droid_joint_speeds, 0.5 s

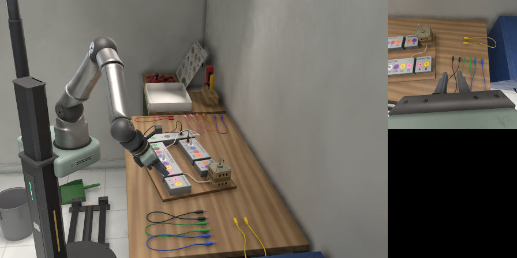R joints 83 34 -32 97 65 65 -115, 14 -580 1079, 55 -31 -78, -50 -87 0, 23. Torso joints 580. Base. Camera -853 -1373 1805, 71 55 -43, 63 -78 5

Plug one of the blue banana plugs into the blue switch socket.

[0.00, 0.04, -0.01, -0.04, 0.04, 0.01, 0.20, 0.79, 0.000, 0.000, 0.000, 0.000]
